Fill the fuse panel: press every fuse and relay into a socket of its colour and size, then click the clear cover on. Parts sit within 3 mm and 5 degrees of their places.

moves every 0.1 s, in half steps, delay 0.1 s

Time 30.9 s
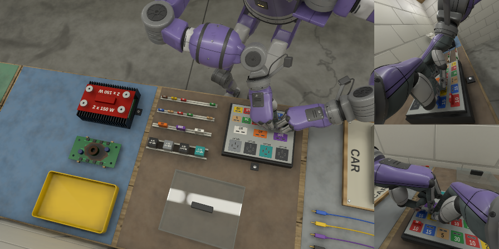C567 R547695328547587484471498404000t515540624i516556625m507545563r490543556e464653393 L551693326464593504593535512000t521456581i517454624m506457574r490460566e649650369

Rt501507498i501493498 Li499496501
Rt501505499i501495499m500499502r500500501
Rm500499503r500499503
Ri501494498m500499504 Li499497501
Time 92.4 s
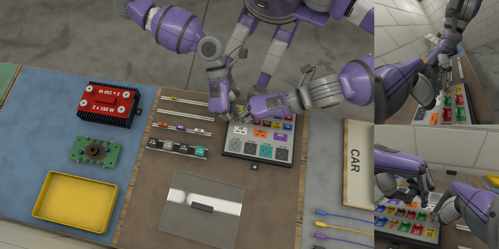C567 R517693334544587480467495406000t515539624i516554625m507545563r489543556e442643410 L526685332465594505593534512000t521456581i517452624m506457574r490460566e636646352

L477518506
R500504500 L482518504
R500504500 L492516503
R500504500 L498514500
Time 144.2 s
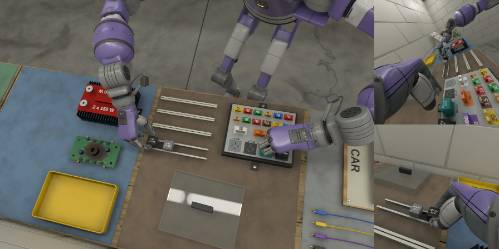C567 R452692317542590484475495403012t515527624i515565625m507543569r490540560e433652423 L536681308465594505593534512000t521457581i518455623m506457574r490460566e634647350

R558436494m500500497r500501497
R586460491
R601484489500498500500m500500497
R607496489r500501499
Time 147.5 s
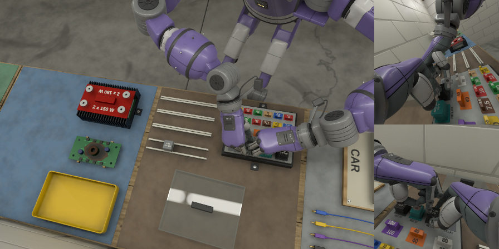C567 R526692310544589486475497403013t515527624i515565625m507544563r490543556e459646396 L530689310464593505593535513000t521457581i518456623m506457574r490460566e631648348

R500506498502500500500 Li499495501
hold
L500526500i498493502
Li498492502
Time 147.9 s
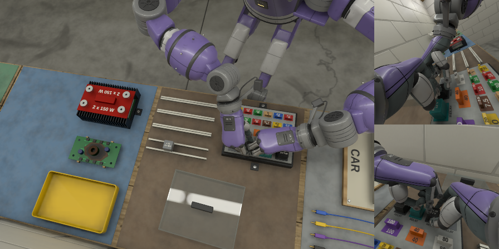C567 R526693310544589486475498403013t514527624i515565626m507544563r490543556e459647396 L530690310464593504593535512000t521457581i518455623m506457574r490460566e631649348

hold
Rt501508498i502491497 L500524500i498492503
Rt500503499i500497499 L500510500i498491503
Rt500499500i500501500 L500496500i498492502
R498496498t500499500i500501500 L502482498i498493502
R496492498t500499500i500502500 L506472497i499496501
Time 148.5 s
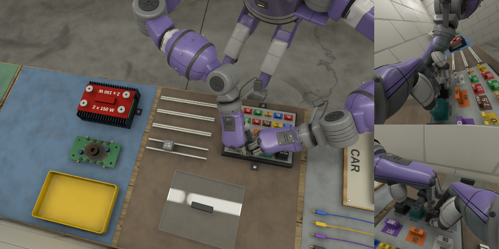C567 R526693310544589487475498403014t514526624i515566625m507544563r490543556e459647396 L530690310465594505593534512000t521456581i517449625m506457574r490460566e631649348

R490480501t500499500i500503500 L508476499i500503499
R476470501t501495500i500506500m500500502r500499502 L506486499i501506498
R444474504t501494500i500506500m500499506r500499505 L504488500i501504499
R414488507t501497500i500504500r500498506 L504488498
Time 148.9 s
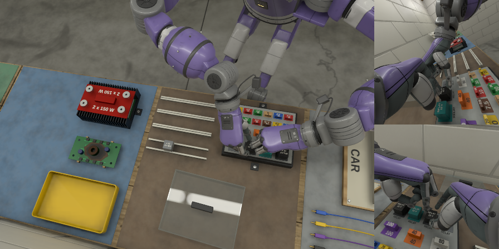C567 R522688310544589486475498403021t515522624i515571625m507544564r490542557e455644398 L532685310465594505593534512000t521456580i517453624m506457574r490460566e632648349

R398498509498498502500m499500506r500499506 L500486500
R394502509m499500506r500499505 L498486500
R394502509498500502500e454498545 L490488501
R394502509498500502500r500500502 L482492502
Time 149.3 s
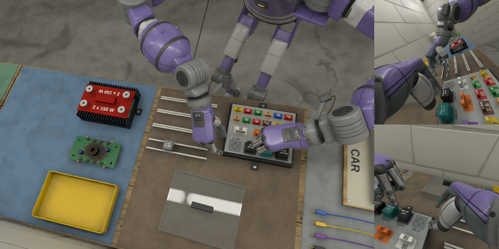C567 R503687312543589486476497403024t515520624i515574625m506543571r490540564e446645406 L532682309465594505593534512000t521456581i517452625m506457574r490460566e632647349

R392502509m500500502 L480498504
R394504509500498502500 L482500504
R398506509 L484502504
R404514508 L484502504
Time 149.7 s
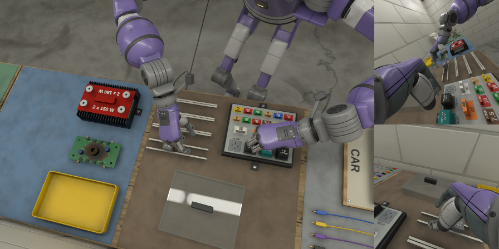C567 R480688314542589485476495403023t515520624i515574625m506543574r490540566e438646415 L528681310465594505593534512000t521456581i517452625m506457574r490460566e630647347

R432530505 L486502503
R458544502 L488500501e493492495
R484540500 L492500501
R496528500 L494500501
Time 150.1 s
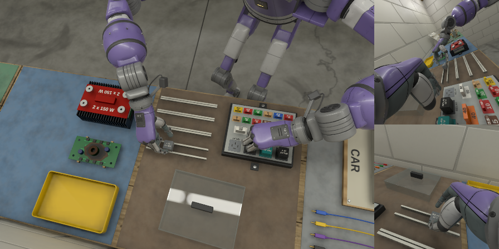C567 R464695315542590486476496403023t515520624i515574625m506543574r490540566e435652419 L525681311465594505593534512000t521456581i517452625m506457574r490460566e628646346

R500516502
R500506500 L498500500
hold
hold
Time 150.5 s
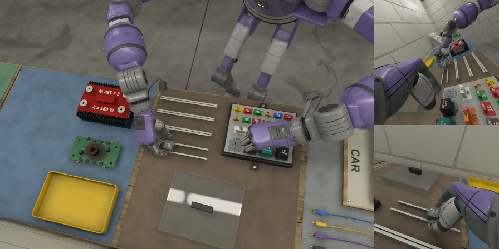C567 R464698315542590486476495403023t515520624i515574625m506543574r490540566e435653419 L524681311465594505593534512000t521456581i517452625m506457574r490460566e628646346

Rt500503500i500497500
Rt500509500i500492500
Rt500502500i500498500
Rt500506499i500493499m500501498r500500499
Rt500503500i500496500m500501500r500500501
